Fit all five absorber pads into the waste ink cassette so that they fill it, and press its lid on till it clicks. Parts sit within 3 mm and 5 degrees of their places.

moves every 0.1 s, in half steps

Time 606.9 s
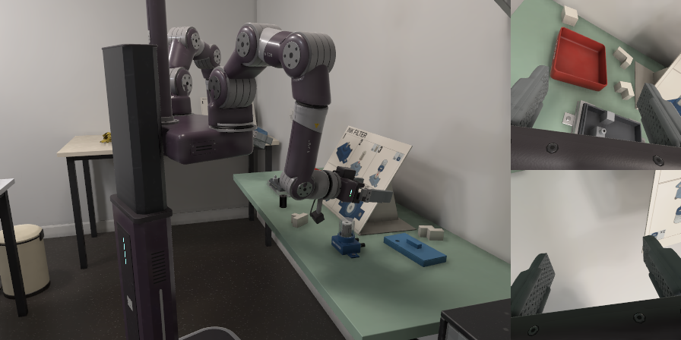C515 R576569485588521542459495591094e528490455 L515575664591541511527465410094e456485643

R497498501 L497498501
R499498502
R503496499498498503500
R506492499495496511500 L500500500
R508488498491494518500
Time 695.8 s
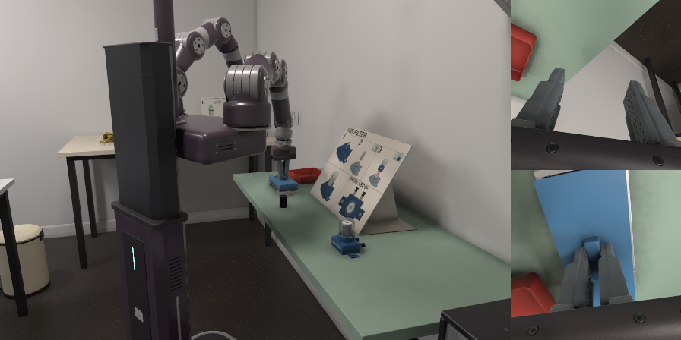C515 R530606635500600500403500475013e517499588 L503571683522593530429494570063e466462631

hold
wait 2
R500508496
R500510496
R499514497
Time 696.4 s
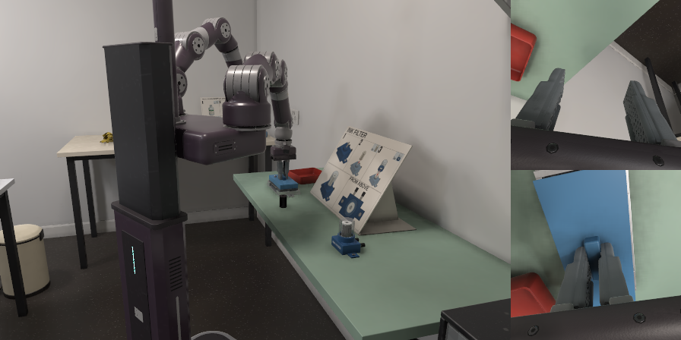C515 R530606635500600500403500475013e517500588 L503571683522593530429494570063e466462631

R499516497
R500516496502500501500
hold
R499510497
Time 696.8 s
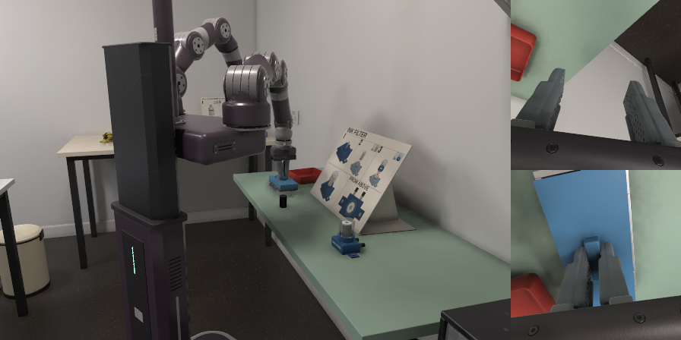C515 R530606635500600501403500475013e517500588 L503571683522593530429494570063e466462631

R499506497
R499502497
R499500497
R499498497
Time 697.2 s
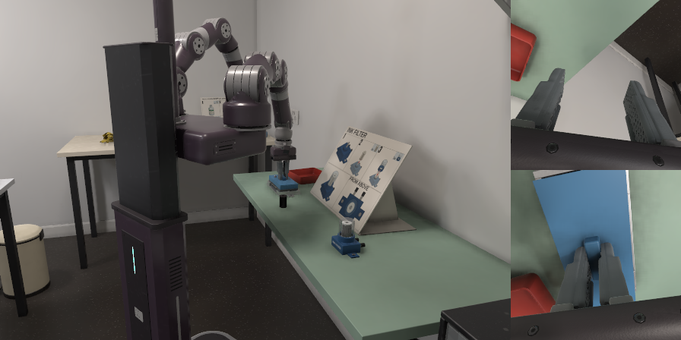C515 R530606635500600501403500475013e517500588 L503571683522593530429494570063e466462631

hold
hold
R499498497500500500519
hold
hold
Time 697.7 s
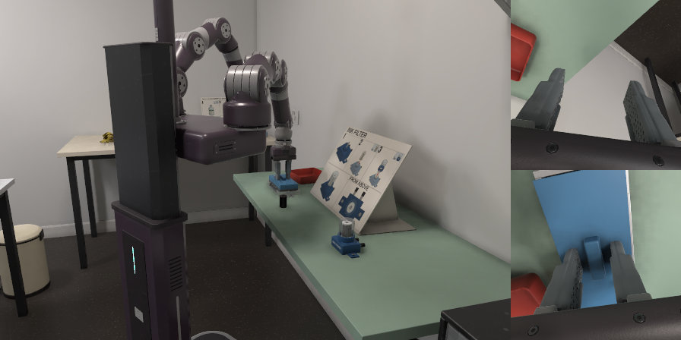C515 R530606635500600500403500475032e517500588 L503571683522593530429494570063e466462631

hold
R500490496
R499476497
R501454498504500500518
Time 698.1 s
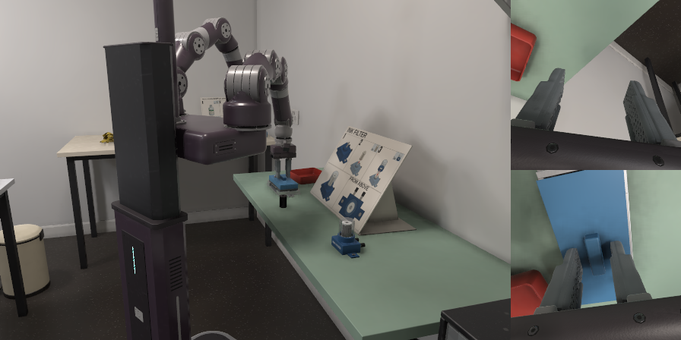C515 R530602635500600501403500475032e517497587 L503571683522593530429494570063e466462631

R501430498508500498500
R498410489518500495500
R493394477526500493500
R490406456526500493500
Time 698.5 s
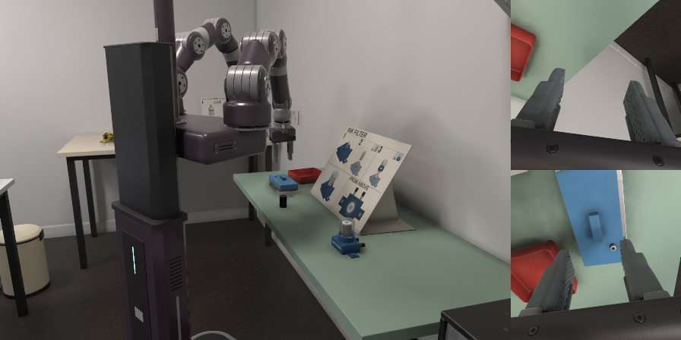C515 R529583632504599517403508476050e515476581 L503571683522593529429494570063e466462631

R484438435520500494500
R484470435512500496500
R488494452506500499500
R492506471
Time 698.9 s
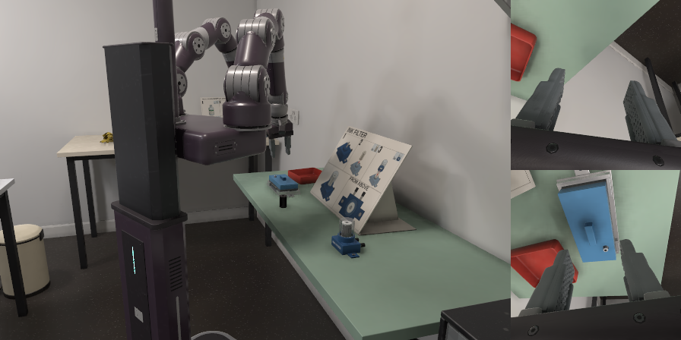C515 R526578621507597525404513477050e512463572 L503571683522593530429494570063e466462631

hold
hold
hold
hold
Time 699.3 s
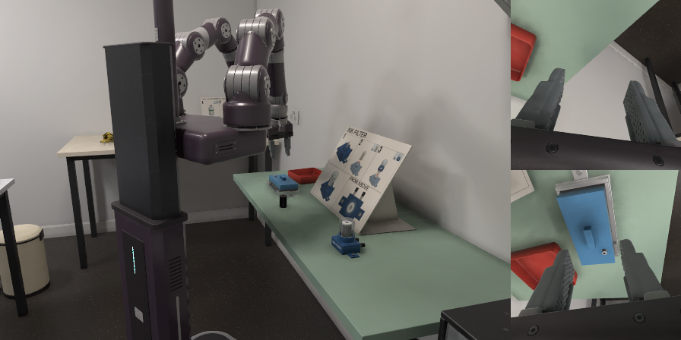C515 R526578620507597525404513476050e512463572 L503571683522593530429494570063e466462631

hold
hold
hold
hold
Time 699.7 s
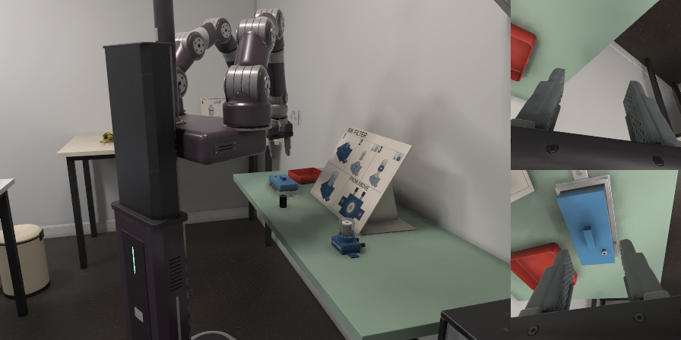C515 R526578620507597525404513476050e512463572 L503571683522593530429494570063e466462631

hold
hold
hold
hold
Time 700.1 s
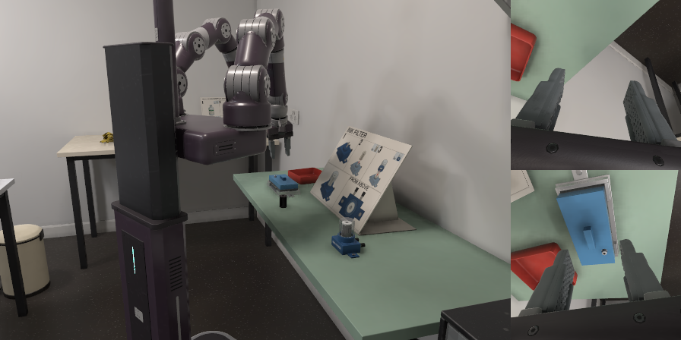C515 R526578620507597525404513476050e512463572 L503571683522593530429494570063e466462631

done
